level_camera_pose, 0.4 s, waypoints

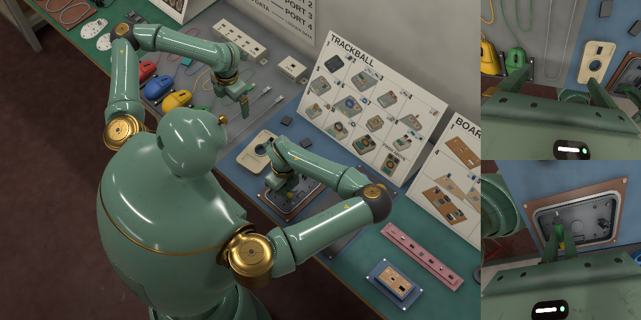R -8 1504 831, 0 100 0, 72 0 69, 13. L -156 1397 1082, 1 100 0, 67 -1 -74, 110. Base. Camera 1551, -8 84 53, 100 9 0
R498876458500600500572500569013 L461849521501600500567499426110 B500500500

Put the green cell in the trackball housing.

R497877458500600500572500569000
